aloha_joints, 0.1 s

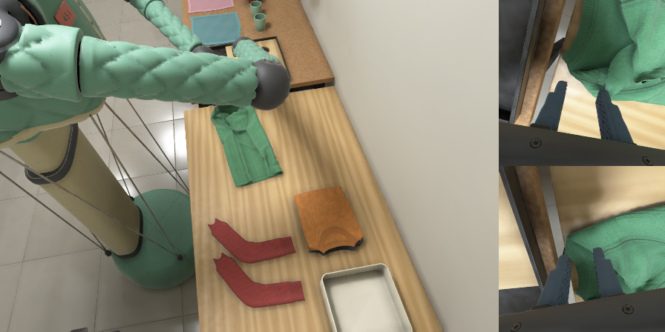R joints 70 0 -116 86 72 -64 -93, 570 240 80, -4 0 -100, 12 -99 0, 28. L joints 11 51 -57 124 34 -83 69, 431 229 77, 3 0 -100, 13 -99 1, 36. Torso joints 930. Base. Camera 486 -799 1073, 3 56 -83, 99 -16 -6
[0.191, 0.898, -0.988, 2.169, 0.588, -1.454, 1.203, 0.33, 1.221, 0.002, -2.017, 1.497, 1.249, -1.121, -1.618, 0.25, 0.930, 0.000, 0.000, 0.000]

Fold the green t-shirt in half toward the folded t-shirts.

[0.182, 0.889, -0.994, 2.144, 0.573, -1.434, 1.196, 0.33, 1.204, -0.001, -2.023, 1.473, 1.240, -1.110, -1.630, 0.33, 0.930, 0.000, 0.000, 0.000]
